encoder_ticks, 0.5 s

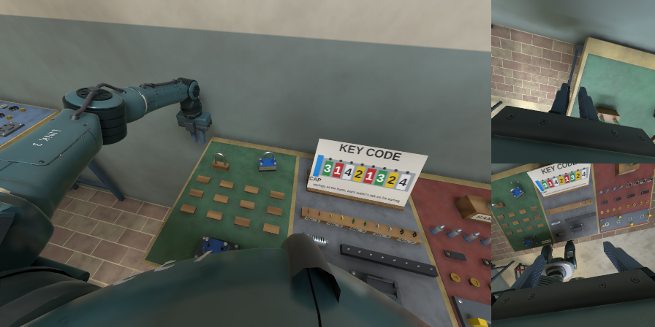R joints 161 46 -121 98 -42 108 -133, 337 -244 1371, 0 0 -100, 0 -100 0, 110. L joints 80 27 -104 34 101 -72 7, 620 334 908, 1 -1 -100, -1 -100 1, 21. Torso joints 484. Base. Head 14 48. Camera 106 20 1410, 65 16 -74, 24 -97 0
3880,2570,668,3165,1574,3279,531,110,2959,2351,864,2438,3194,1233,2124,21,484,0,0,2048,2208,2594

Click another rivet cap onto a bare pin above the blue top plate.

3880,2571,668,3165,1574,3280,531,110,2959,2352,863,2441,3193,1233,2126,21,484,8,-65,2048,2208,2593
